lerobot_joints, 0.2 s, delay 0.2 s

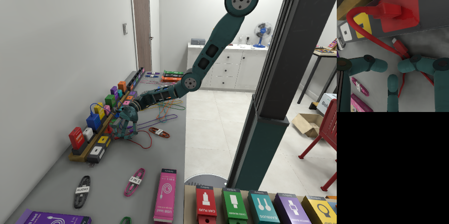R joints -1 19 49 88 -63 86, 511 197 18, 10 64 -76, -50 -63 -59, 20, tips 0 -19 136, 15 9 136, -16 9 136. Torso joints 811. Base. Camera 107 762 580, 24 -81 -53, -96 -30 1
{"j1.pos": -0.8, "j2.pos": 18.8, "j3.pos": 49.1, "j4.pos": 87.7, "j5.pos": -62.7, "j6.pos": 86.2, "grip.pos": 13, "thumb_x.pos": 0.0, "thumb_y.pos": -18.5, "thumb_z.pos": 136.3, "index_x.pos": 15.3, "index_y.pos": 8.8, "index_z.pos": 136.1, "middle_x.pos": -15.7, "middle_y.pos": 9.0, "middle_z.pos": 136.3, "t1.pos": 811.0, "forward.pos": 0.0, "left.pos": 0.0, "turn_left.pos": 0.0}

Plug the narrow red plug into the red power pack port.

{"j1.pos": -3.3, "j2.pos": 14.3, "j3.pos": 56.0, "j4.pos": 87.3, "j5.pos": -60.4, "j6.pos": 89.2, "grip.pos": 14, "thumb_x.pos": 0.0, "thumb_y.pos": -18.5, "thumb_z.pos": 136.4, "index_x.pos": 16.3, "index_y.pos": 9.8, "index_z.pos": 137.1, "middle_x.pos": -15.1, "middle_y.pos": 8.6, "middle_z.pos": 136.0, "t1.pos": 811.0, "forward.pos": 0.0, "left.pos": 0.0, "turn_left.pos": 0.0}
